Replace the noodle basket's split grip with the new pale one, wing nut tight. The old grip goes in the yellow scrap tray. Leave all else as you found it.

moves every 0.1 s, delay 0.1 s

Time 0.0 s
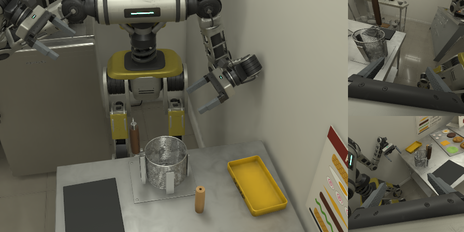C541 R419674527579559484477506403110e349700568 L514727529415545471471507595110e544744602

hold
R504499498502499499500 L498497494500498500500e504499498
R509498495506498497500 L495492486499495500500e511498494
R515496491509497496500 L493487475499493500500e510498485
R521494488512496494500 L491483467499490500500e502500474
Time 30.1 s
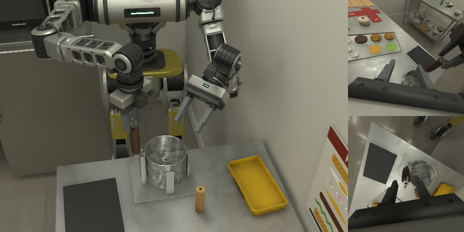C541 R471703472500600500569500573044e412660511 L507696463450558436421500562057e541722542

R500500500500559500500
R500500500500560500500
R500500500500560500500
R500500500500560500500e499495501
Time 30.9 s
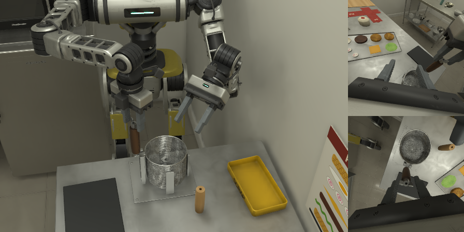C541 R471703472500600500558500419044e412658512 L507696463450558436421500562057e541722542

R500500500500560500500
R501500500500560500500
R500500500500560500500
R500500500500559500500
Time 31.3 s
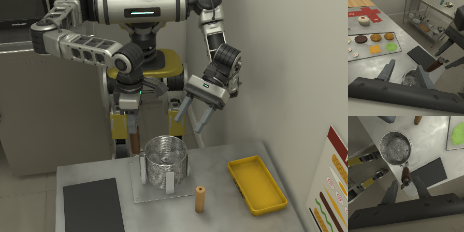C541 R471703472500600500472500404044e412657512 L507696463450558436421500562057e541722542

R500500500500559500500
R500500500500560500500
R500500500500560500500e500493502
R500500500500560500500
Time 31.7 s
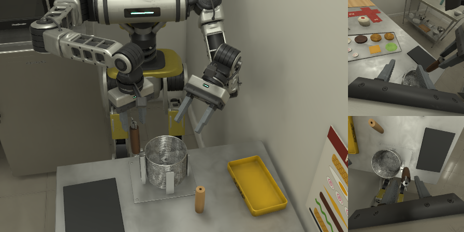C541 R471704472500600500408500461044e412656512 L507696463450558436421500562057e541722542

R500500500500560500500
R500500500500560500500
R500500500500560500500
R500500500500560500500
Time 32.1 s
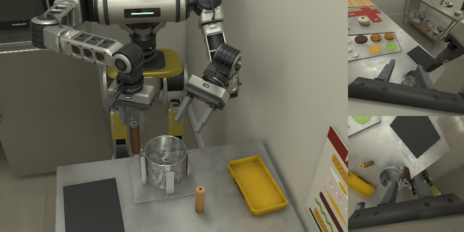C541 R471703472500600500412500548044e412654513 L507696463450558436421500562057e541722542

R500500501500560500500
R500500501500560500500
R500500500500560500500
R500500500501556500500
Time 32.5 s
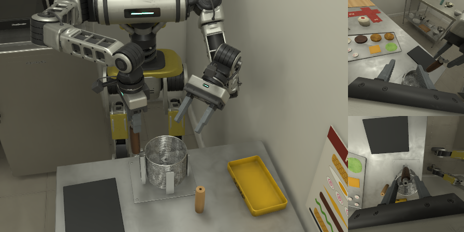C541 R471704472500600500483500598044e412652513 L507696463450558436421500562057e541722542

R500500500501544500500
R500500500500529500500
R500500500500514500500
hold
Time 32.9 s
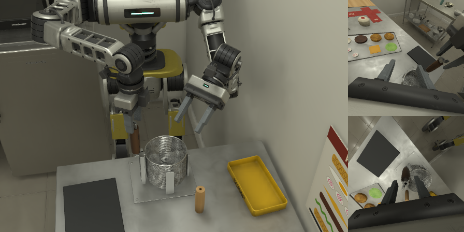C541 R471704472500600500539500592044e412651513 L507696463450558436421500562057e541722542

hold
R500500500500500500460
R500500500500500500460
R500500500500500500471
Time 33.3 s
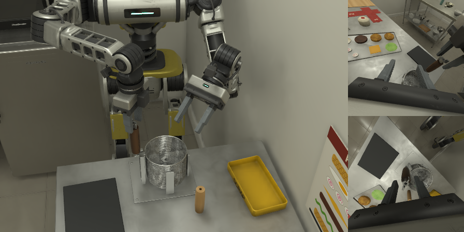C541 R471704472500600500540500592016e412651513 L507696463450558436421500562057e541722542

hold
R500500500500499500500
R500500500500482500500
R501500500500458500500
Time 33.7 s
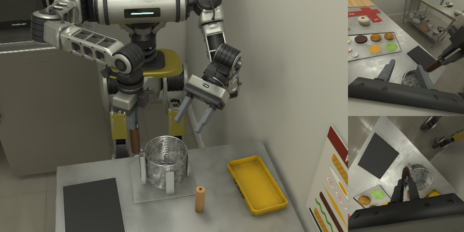C541 R471704472500600501530500595014e412651513 L507696463450558436421500562057e541722542

R500500500500444499500
R500500500500441499500
R500500500500440500500
R500500500499440500500
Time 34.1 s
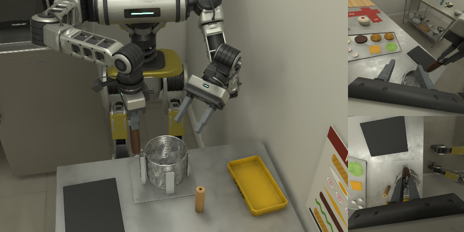C541 R471704472500600500447500585014e412653513 L507696463450558436421500562057e541722542

R500500500500440500500
R500500500500440500500
R500500500500440500500
R500500500500440500500
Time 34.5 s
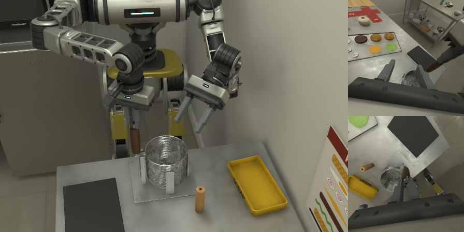C541 R471704472500600500401500512014e412655512 L507696463450558436421500562057e541722542

R500500500500440500500
R500500500500440500500
R500500500500440500500
R500500500501440500500
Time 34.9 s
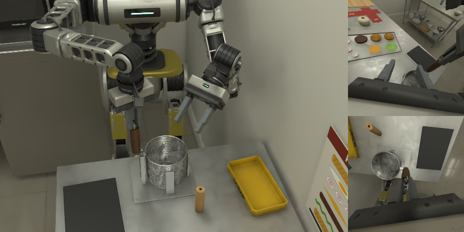C541 R471703472500600500429500430014e412657512 L507696463450558436421500562057e541722542

R500500500501440500500
R500500501500440500500e499499500
R500500501500440500500
R500500500500440500500
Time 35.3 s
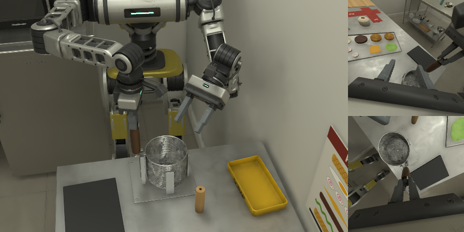C541 R471703472500600500510500401014e412657512 L507696463450558436421500562057e541722542

R500500500500440500500
R500500500500441500500
R500500500500457500500
R500499500500481500500
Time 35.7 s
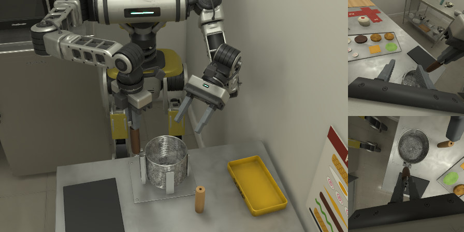C541 R471703472500600500578500438014e412659512 L507696463450558436421500562057e541722542

R500496500500495500500
R500491500
R500485500
R500480500
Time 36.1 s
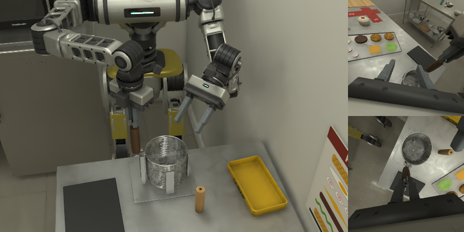C541 R471700472500600500581500442014e412657512 L507696463450558436421500562057e541722542

R500482500
R500487500
R500492500
R500496500
